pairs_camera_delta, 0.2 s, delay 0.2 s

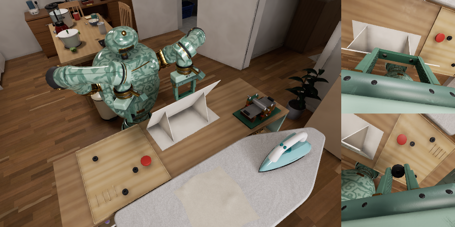R -160 12 782, 6 69 72, -26 71 -66, 27. L 63 -90 855, 6 70 72, -85 41 -33, 79. Base. Camera 889, -6 -69 -72

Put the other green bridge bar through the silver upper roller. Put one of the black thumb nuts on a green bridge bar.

R: position x=+1 y=-1 z=+0 rotation rx=+0.0 ry=+0.0 rz=+0.0 grip=-26 | L: position x=+1 y=-1 z=+0 rotation rx=-0.1 ry=+0.0 rz=+0.0 grip=-10 | base forward=+8 left=+106 turn_left=+0.1
